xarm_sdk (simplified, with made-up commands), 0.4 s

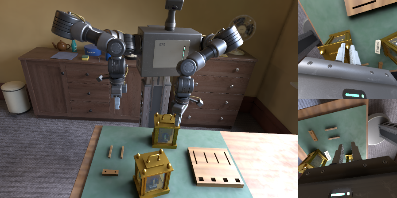R 380 -340 238, 0 0 -100, -99 17 0, 23. L 481 -49 179, 0 0 -100, 77 -63 0, 15. Base. Camera 1220 -407 765, -84 22 -50, 22 97 7
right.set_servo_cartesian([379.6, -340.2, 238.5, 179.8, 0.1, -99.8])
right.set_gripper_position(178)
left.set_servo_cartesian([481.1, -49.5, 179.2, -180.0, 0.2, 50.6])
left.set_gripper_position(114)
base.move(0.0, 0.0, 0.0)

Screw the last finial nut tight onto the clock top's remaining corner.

right.set_servo_cartesian([379.5, -340.2, 238.4, 179.9, 0.1, -99.8])
left.set_servo_cartesian([481.2, -49.7, 181.0, -180.1, 0.1, -2.7])
left.set_gripper_position(0)
